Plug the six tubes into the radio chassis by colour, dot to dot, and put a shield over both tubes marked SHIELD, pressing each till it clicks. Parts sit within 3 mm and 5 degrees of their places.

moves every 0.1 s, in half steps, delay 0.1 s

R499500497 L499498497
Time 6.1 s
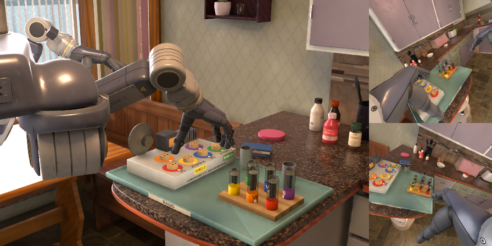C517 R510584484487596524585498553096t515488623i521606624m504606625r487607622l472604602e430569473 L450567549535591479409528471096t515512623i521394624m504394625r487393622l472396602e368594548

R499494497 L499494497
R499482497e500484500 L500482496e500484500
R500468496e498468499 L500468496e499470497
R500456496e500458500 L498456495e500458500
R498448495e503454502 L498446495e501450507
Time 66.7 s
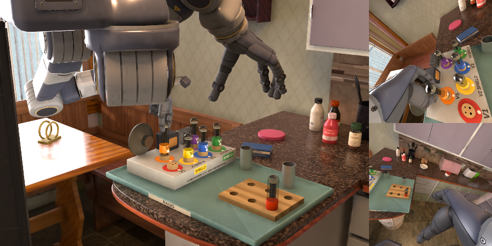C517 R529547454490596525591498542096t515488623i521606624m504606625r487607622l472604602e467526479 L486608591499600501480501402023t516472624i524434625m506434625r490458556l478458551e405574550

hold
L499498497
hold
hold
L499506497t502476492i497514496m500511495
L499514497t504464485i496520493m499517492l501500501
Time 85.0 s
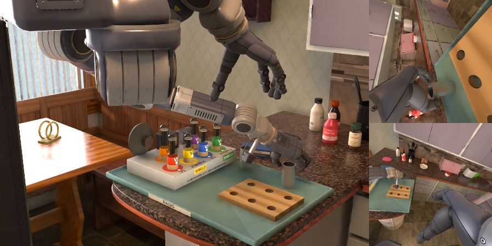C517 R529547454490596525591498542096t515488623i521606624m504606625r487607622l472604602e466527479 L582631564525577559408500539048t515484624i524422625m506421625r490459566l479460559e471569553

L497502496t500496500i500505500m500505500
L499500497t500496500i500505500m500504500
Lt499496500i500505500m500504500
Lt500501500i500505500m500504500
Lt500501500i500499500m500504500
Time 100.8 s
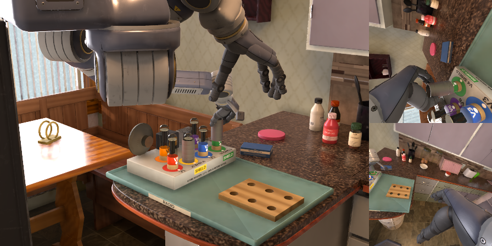C517 R529547454490596525591498542096t515488623i521606624m504606625r487607622l472604602e466527479 L531613615459577548426502433033t516479624i523431625m507431625r489457556l478458551e454566562

L499522497
L499520497
L498516499
L498514499
L499516497
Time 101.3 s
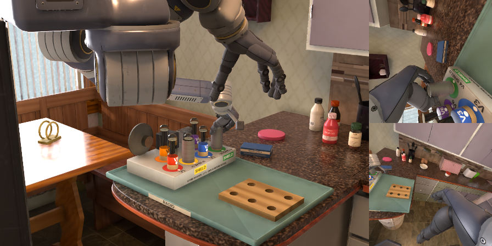C517 R529547454490596525591498542096t515488623i521606624m504606625r487607622l472604602e466527479 L531620615459577548426502433033t516479624i523431625m507431625r489457556l478458551e455568561

L499520497
L499526497
L498534499
R503500504 L498536499
hold
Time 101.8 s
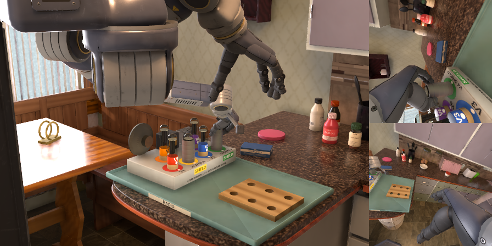C517 R529547452490596525591498542096t515488623i521606624m504606625r487607622l472604602e466527479 L531621614459576550426504433033t512479624i522432625m506431625r489457556l478458551e456569560

L496526500
L496514500t508459484
L496506500
L496496500
L497494498
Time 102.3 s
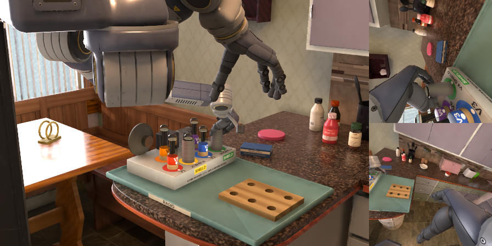C517 R529547453490596525591498542096t515488623i521606624m504606625r487607622l472604602e466527479 L531621615459577549426503433033t512479624i522432625m506431625r489457556l478458551e456569560

L497492498
Le500490504
hold
hold
hold
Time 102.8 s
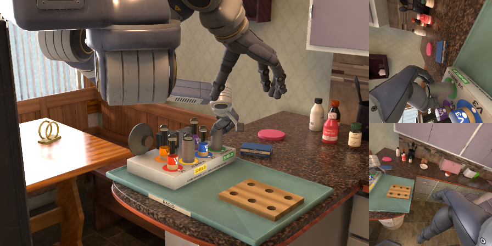C517 R530547454490596525591498542096t515488623i521606624m504606625r487607622l472604602e466526479 L531620615459577548425502433033t514479624i523432625m507431625r489457556l478458551e455568561

L499496497t501478495i499510498m499510497
L499498497t499500500i500501500m500501500
Lt500501500i500499500m500499500
Lt500502500i500497500m500497500
Lt500503500i499496500m500496500
L497498496t500506500i500492500m500492500r500501502l500501501
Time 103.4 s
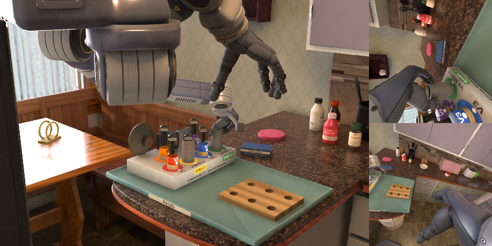C517 R529547454490596525591498542096t515488623i521606624m504606625r487607622l472604602e466526479 L531620615459577549425502433039t514483624i523429625m507428626r489457556l478458551e455568561

Lt501508500i500490500m500490500r500502504l500501503
Lt501505500r500501503
Lt501501500r500501506l501502506
Ll501500503
Lr500501505l500499503
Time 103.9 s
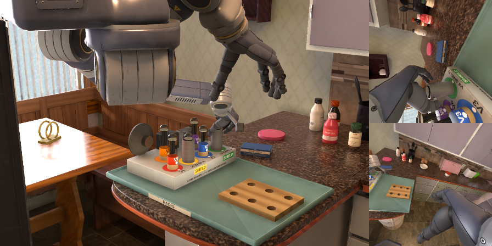C517 R529547454490596525591498542096t515488623i521606624m504606625r487607622l472604602e466526479 L531620615459577548425502433056t515489625i523419626m507418626r490459563l478461557e455568561

L500498496l501500502
Ll500500502
Lr500500501
L497498496l500501501
Ll501501501
L499496497
L499492497
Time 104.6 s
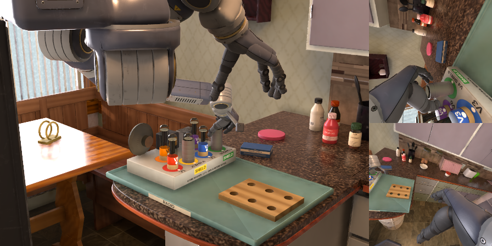C517 R529547454490596525591498542096t515488623i521606624m504606625r487607622l472604602e466526479 L531620614459577548425502433055t515488625i523418626m507418626r490460566l478461559e455568561

L499480497
L499464497
L497444496t500506500i500493500m500494500
L494426494
L490418485e492472518
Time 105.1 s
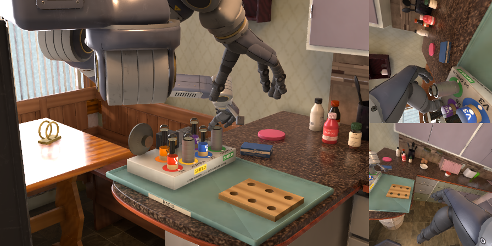C517 R529547454490596525591498542096t515488623i521606624m504606625r487607622l472604602e466526479 L531611614459577549425502433061t515491625i523415626m507415626r490460566l479461560e453565563

L483414477e487472520
L471414465e480480516
L460416452e474484513
L453424441e473486512
L448440434
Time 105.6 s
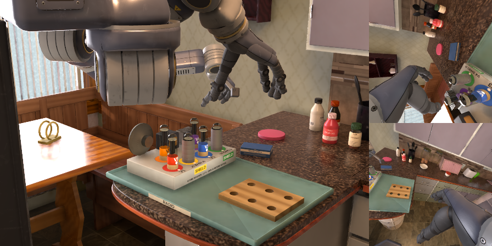C517 R529547454490596525591498542096t515488623i521606624m504606625r487607622l472604602e466526479 L524587606459577549425503434067t515494625i523412626m507412626r490460566l479461560e446560568

L448458434
L450478438
L458492449499498502500
L468498459
L479500472e491500500
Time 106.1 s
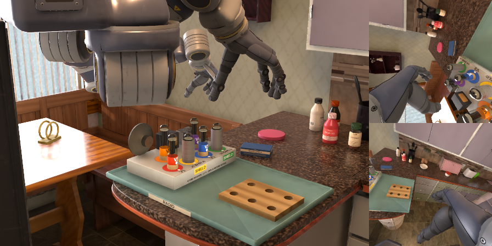C517 R529547454490596525591498542096t515488623i521606624m504606625r487607622l472604602e466526479 L512580591459577549425502434067t515494625i523412626m507412626r490460566l479461560e440562567

L490500485
L495498493
L498498495
hold
hold
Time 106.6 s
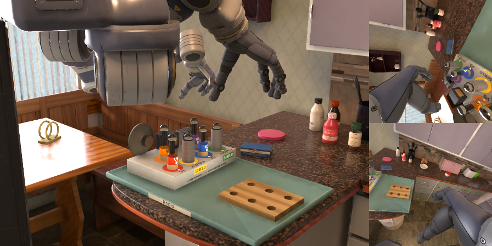C517 R529547454490596525591498542096t515488623i521606624m504606625r487607622l472604602e466526479 L509580587459577548426502433067t515494625i523412626m507412626r490460566l479461560e439562567

hold
hold
hold
hold
hold
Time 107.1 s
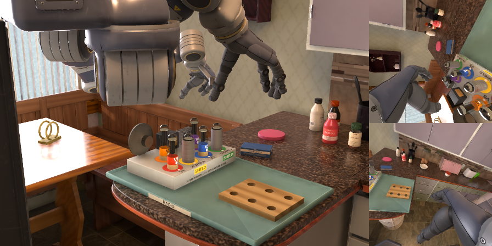C517 R529547454490596525591498542096t515488623i521606624m504606625r487607622l472604602e466526479 L509580587458577548426502433067t515494625i523412626m507412626r490460566l479461560e439562567

hold
hold
hold
hold
hold
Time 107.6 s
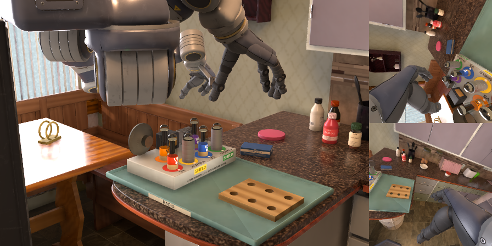C517 R529547454490596525591498542096t515488623i521606624m504606625r487607622l472604602e466526479 L509580587458577548426502433067t515494625i523412626m507412626r490460566l479461560e439562567

done
